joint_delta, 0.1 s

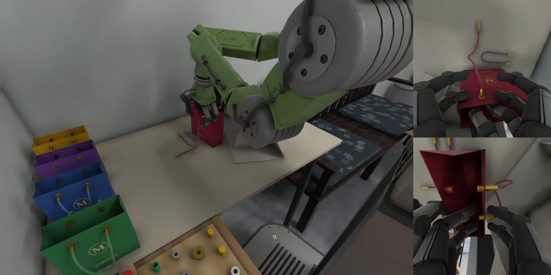R joints -22 12 45 36 133 141 -118, 470 -5 141, -31 1 -95, -4 -100 1, 19, tips 19 -18 146, 18 17 146, -18 17 146, -18 -17 146. L joints -20 -9 30 87 136 121 -25, 473 70 126, 18 -2 -98, 98 -5 18, 44, tips 19 30 130, 18 -30 130, -18 -30 130, -18 29 130. Torso joints 820. Base. Camera -17 477 509, 60 -54 -59, -67 -74 -2

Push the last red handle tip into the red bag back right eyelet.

R500496515496491513492501t500499500i500500500m500500500r500501500 L502496512503484519490501t500501500i500500500m500500500r500498501 B500500500
